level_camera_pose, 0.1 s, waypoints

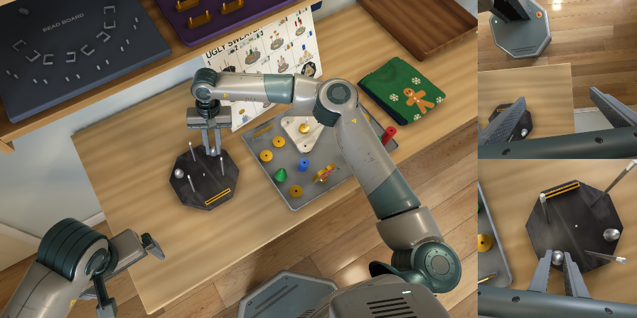R -90 992 497, 1 97 -26, -100 0 -4, 22. L -233 742 87, 0 100 0, -84 0 -55, 128. Base. Camera 1054, -1 91 42, 100 1 0
R477748374501597474400500496022 L442685272500600500416500445128 B500500500

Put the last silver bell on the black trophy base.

R477749374501597474400500496000 L442686272500600500416500445128
